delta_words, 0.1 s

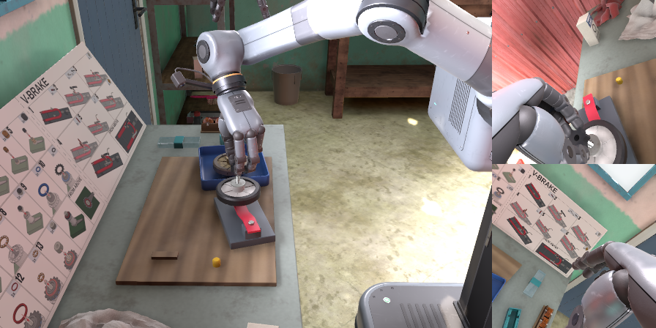R -15 249 1146, 0 100 0, -100 0 3, 96, tips 17 -13 122, 29 106 123, 6 107 125, -18 107 121. L -22 455 802, 0 100 0, -47 0 88, 20, tips 16 -26 124, 25 -63 125, 6 -62 124, -13 -42 57. Camera 581, -1 49 87, 100 1 0

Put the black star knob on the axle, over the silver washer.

R right 0 L down 10 close 15t501486497i499508497m500505498r500500500
